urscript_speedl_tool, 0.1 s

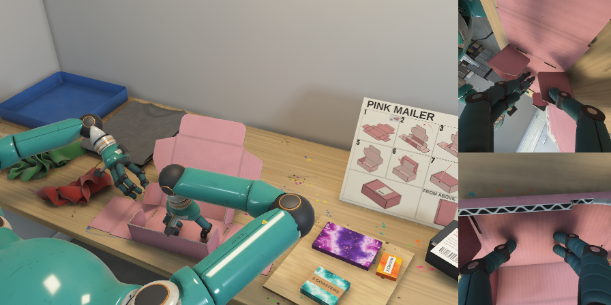R -143 932 982, 6 96 28, -93 -5 36, 58, tips 0 -38 145, 12 37 147, -12 37 146. L -283 871 1088, 61 58 -54, 32 45 84, 47, tips 0 32 146, 12 -32 147, -12 -32 147. Base. Camera 954, -2 57 82, 100 4 0

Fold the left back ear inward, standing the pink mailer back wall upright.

speedl(in_tool([0.000, 0.000, 0.000, 0.00, 0.00, 0.00]), a=5) # right
rq_move(135) # right
set_thumb([0.000, 0.000, 0.000]) # right
set_index([0.000, 0.000, 0.000]) # right
set_middle([0.000, 0.000, 0.000]) # right
speedl(in_tool([0.079, 0.031, -0.080, 0.00, 0.47, 0.00]), a=5) # left
rq_move(159) # left
set_thumb([0.000, 0.000, 0.000]) # left
set_index([0.000, 0.000, 0.000]) # left
set_middle([0.000, 0.000, 0.000]) # left
set_base([0.000, 0.000, 0.00])
